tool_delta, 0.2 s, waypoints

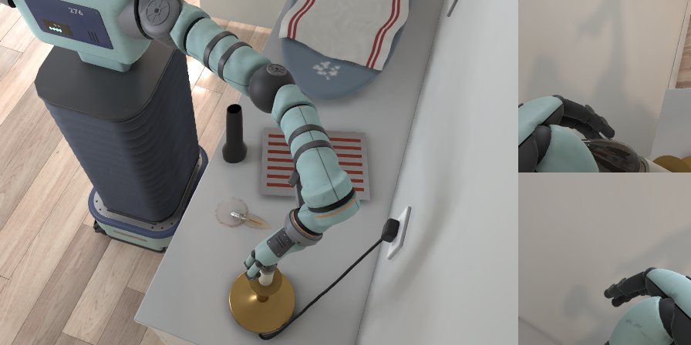R -591 684 588, 83 3 -55, -55 19 -82, 81, tips 13 -10 103, 18 89 104, 3 90 105. L 47 849 273, -1 100 0, 81 1 58, 41, tips 13 -13 104, 20 -67 105, 5 -66 105. Camera 1145, 3 88 47, 100 -4 0

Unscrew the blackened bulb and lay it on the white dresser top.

R500498499500500500500 L502503500499500499494t500496500i500504500m500504500
